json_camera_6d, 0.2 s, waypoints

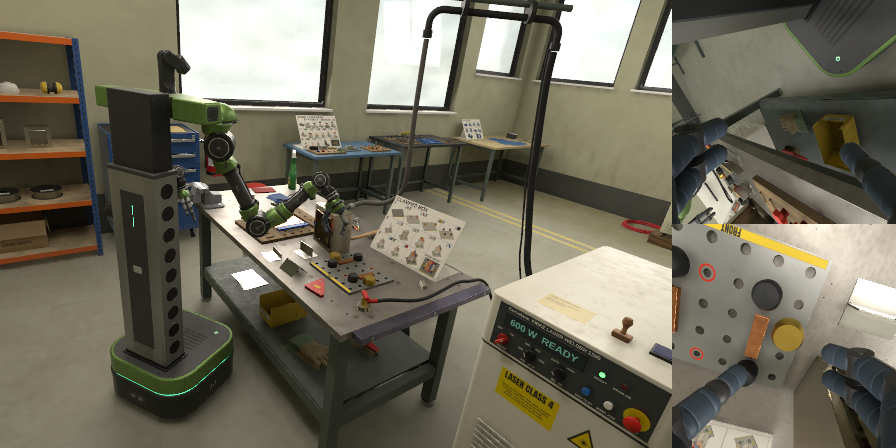R -5 28 1861, -1 92 39, -87 -20 46, 59, tips 0 -38 145, 12 38 147, -12 38 147. L -735 -42 2099, 40 88 -25, -10 31 94, 89, tips 0 54 145, 12 -53 147, -12 -53 147. Base. Camera 1617, 10 -93 -36
{"right": {"position": [-0.005, 0.028, 1.861], "rotation": [-0.500, 0.333, -0.800, -0.866, -0.201, 0.458], "gripper": 0.059, "thumb": [0.000, -0.038, 0.145], "index": [0.012, 0.038, 0.147], "middle": [-0.012, 0.038, 0.147]}, "left": {"position": [-0.735, -0.042, 2.099], "rotation": [-0.911, 0.352, -0.216, -0.103, 0.314, 0.944], "gripper": 0.089, "thumb": [0.000, 0.054, 0.145], "index": [0.012, -0.053, 0.147], "middle": [-0.012, -0.053, 0.147]}, "base": [0.000, 0.000, 0.000]}

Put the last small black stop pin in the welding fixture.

{"right": {"position": [-0.013, -0.041, 1.898], "rotation": [-0.374, 0.395, -0.839, -0.927, -0.126, 0.354], "gripper": 0.059, "thumb": [0.000, -0.038, 0.145], "index": [0.012, 0.038, 0.146], "middle": [-0.012, 0.038, 0.146]}, "left": {"position": [-0.735, -0.042, 2.099], "rotation": [-0.910, 0.353, -0.217, -0.102, 0.315, 0.944], "gripper": 0.089, "thumb": [0.000, 0.054, 0.145], "index": [0.012, -0.053, 0.147], "middle": [-0.012, -0.053, 0.147]}, "base": [0.000, 0.000, 0.000]}
